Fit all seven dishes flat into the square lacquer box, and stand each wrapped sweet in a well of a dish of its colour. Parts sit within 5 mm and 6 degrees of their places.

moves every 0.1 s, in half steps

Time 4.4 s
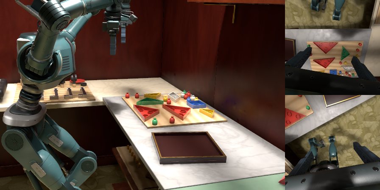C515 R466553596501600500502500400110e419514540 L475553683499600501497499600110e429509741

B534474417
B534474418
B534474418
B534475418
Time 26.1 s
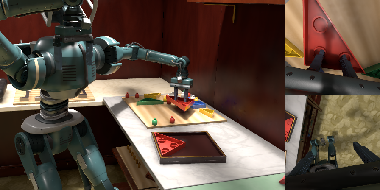C515 R441553516500600499435500424110e369514506 L552634694500600500412500548045e484570723

B494511488
hold
hold
hold
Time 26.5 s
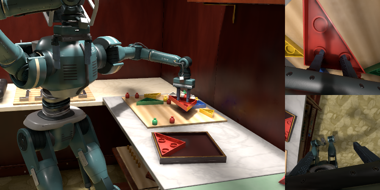C515 R439553518500600499433500426110e367514510 L554634694500600500413500550045e486570725

hold
hold
hold
L500498487500506500500
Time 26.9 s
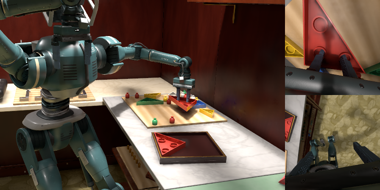C515 R439553518500600499433500426110e367514510 L554634694500600500413500550045e486570725

L498498472500516500500
L497498444500530500500
L494498418500542500500
L492498391500556500500
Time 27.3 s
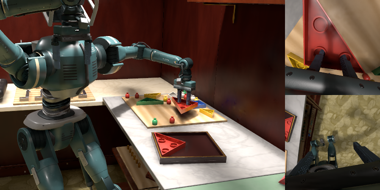C515 R439553518500600499433500426110e367514510 L553634680500600501429499570045e491569723

L492498374500566500500
L491498363498572499500
L493498363498570499500
L491498361498572499500
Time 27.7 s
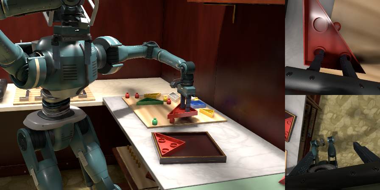C515 R439553518500600499433499426110e367514510 L552634651500600500474500596045e506566713

L491498363500572500500
Re500500500 L491496363498572499500e578482407
L493496363498570499500
L493496363498572499500
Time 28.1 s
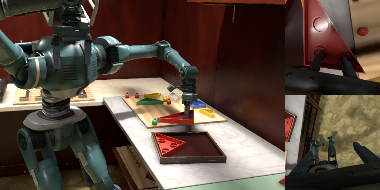C515 R439553518500600499433499426110e367514510 L550634622500600500527500596045e523562694

L491500367500570500500
L493498382498560499500
L493498403498550499500
L496504432498536499500
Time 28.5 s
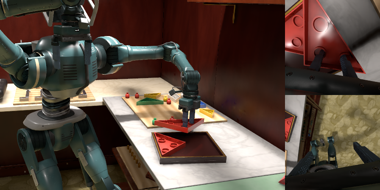C515 R439553518500600499433500426110e367514510 L549634599500600500564500576045e532561672

L498512460500522500500
L500516481
L500516494
L499510502
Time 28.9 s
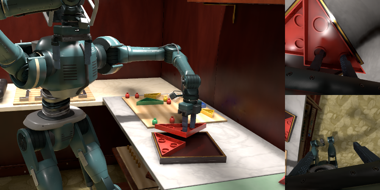C515 R439553518500600499433500426110e367514510 L549638595499600500569500572045e534562666

L499504502500500500500
hold
hold
L502508501500498500500
L502520501502496501500
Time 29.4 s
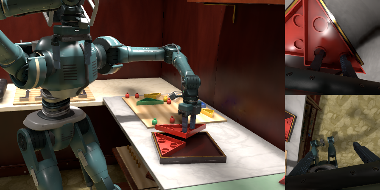C515 R439553518500600499433500426110e367514510 L549639595500600500569500572045e534563666

L502522501
L500518500
L500516500
L500518500
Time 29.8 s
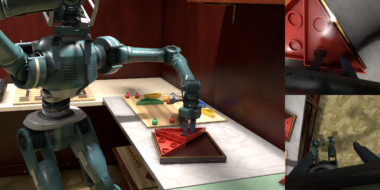C515 R439553518500600499433500426110e367514510 L549643595499600501568500573045e534565664

L497518501
L497516503
L497512501
L500506500
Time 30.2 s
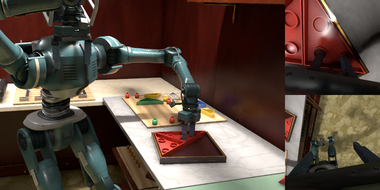C515 R439553518500600499433500426110e367514510 L549647595499600501568500573045e534566664

hold
hold
L500500500499500497511
hold
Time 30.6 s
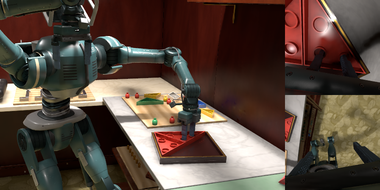C515 R439553518500600499433500426110e367514510 L549647595499600501568500573050e534566664

hold
hold
hold
hold
L500490500e503488499
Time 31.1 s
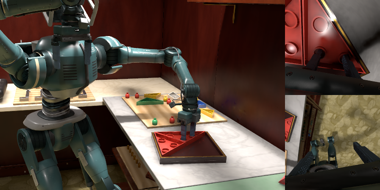C515 R439553518500600499433500426110e367514510 L549647595500600500568500573056e534566664

L500476500
L501458503500498500500
L501450509500492500460
L510460522500480500460
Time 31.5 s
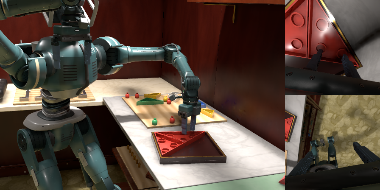C515 R439553518500600499433500426110e367515510 L549638597500600500565500576050e533563666

L519476540499466502460
L529490560499448502500
L537498577500432500500
L541500589502422501500
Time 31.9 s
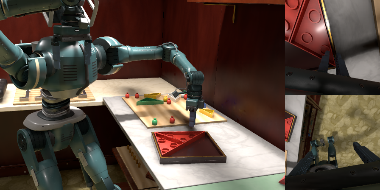C515 R439553518500600499433500426110e367515510 L556636610500600500528500596014e531562677

L545500592499420502500
L546500592500418500500e476500557
L545502596500414500500e475500553
L546500594500416500500e474502549
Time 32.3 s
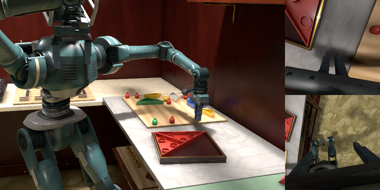C515 R439553518500600499433500426110e367514510 L565636630500600500467500594014e526563690

L546502594500416500500e475506545
L546500594500416500500e475504538
L545500596499416502500
L545500596499416502500
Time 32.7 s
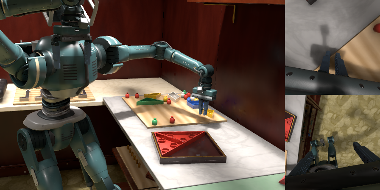C515 R439553518500600499433500426110e367514510 L575636651499600499418500557014e520564698

L546502594500416500500
L546500592502416501500
L546500592502418501500
L545500592500420500500
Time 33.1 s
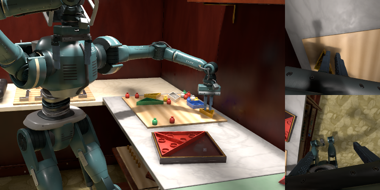C515 R439553518500600499433500426110e367514510 L585636671499600500400499500014e518564701

L540500586500424500500
L534500572500436500500
L526502552500452500500
L515506532503472499500
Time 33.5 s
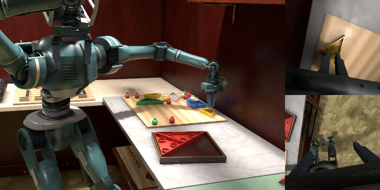C515 R439553518500600499433500426110e367514510 L591637685500600499410499457014e519565700

L509510518503486499500
L505508506
hold
hold
hold
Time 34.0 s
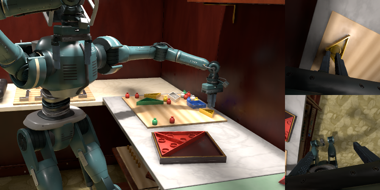C515 R439553518500600499433500426110e367514510 L592638686500600500411500454014e520565699

L493498496
L483498493
L474496488498502499500
L469496484
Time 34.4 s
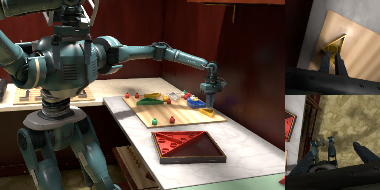C515 R439553518500600499433500426110e367514510 L588637684500600500411500455014e517565702

L473496487500502500500
L480498490499502502500
L489502494499502502500
L497510497
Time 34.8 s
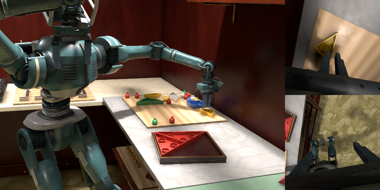C515 R439553518500600499433500426110e367514510 L584637682500600500410500456014e515565705

L500520500
L500528500
L500530500
L500526500
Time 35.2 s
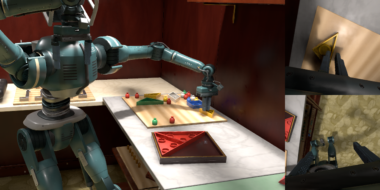C515 R439553518500600499433500426110e367514510 L584642682500600500410500456014e516566704

L500518500
L500512500
hold
hold
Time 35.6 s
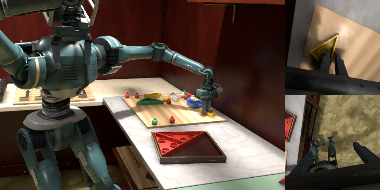C515 R439553518500600499433500426110e367514510 L584645682500600500410500456014e516566703

hold
L500500500500500500486
hold
hold
hold
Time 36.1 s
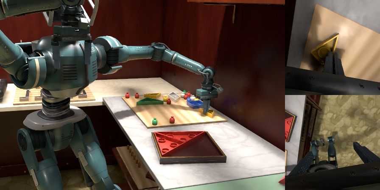C515 R439553518500600499433500426110e367514510 L584645682500600500410500456003e516566703

hold
hold
L500490500
L500476500
L500456500
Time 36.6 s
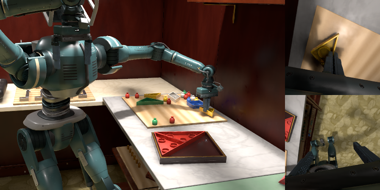C515 R439553518500600499433500426110e367514510 L584642682500600500410500456002e516566704

L497444495500496500500
L495450482500486500500
L490466465500472500500
L485482441500456500500
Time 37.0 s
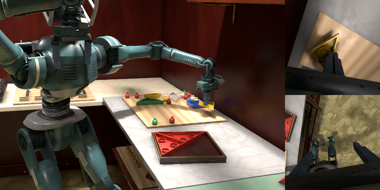C515 R439553518500600499433500426110e367514510 L583632677500600500417500443002e514565706

L480494423499440502500
L478500405499428502500
Re502500501 L474500395499420502500e524490470
L474498391499418502500
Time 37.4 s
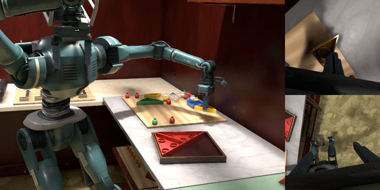C515 R439553518500600499433499426110e367514510 L578632656500600500458500409002e518564701

L474496391499416502500
L471502392499416502500
L474500395499416502500
L474498391499416502500
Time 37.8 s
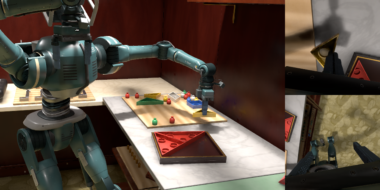C515 R439553518500600499433500426110e367514510 L572632633500600500518500402002e525562691

L474498391499416502500
L473500393500416500500e528488431
L473498393500414500500
L473498393499416502500
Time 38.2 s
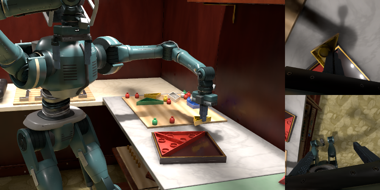C515 R439553518500600499433500426110e367514510 L567632610500600500571500430002e531560676

L473500393499416502500
L473500393500418500500
L474498395500418500500
L476498409497428501500
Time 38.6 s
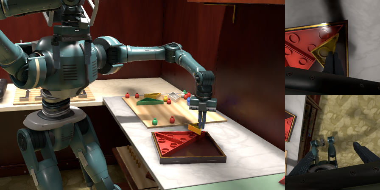C515 R439553518500600499433500426110e367514510 L561632588500600501598500482002e534560658

L482502425497440501500
L487512448500458500500
L492520466500474500500
L497524484
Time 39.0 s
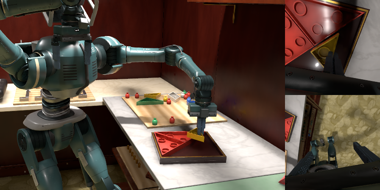C515 R439553518500600499433500426110e367514510 L559635578500600500600500509002e534562647

L499520496500496500500
L500512500
hold
hold
hold
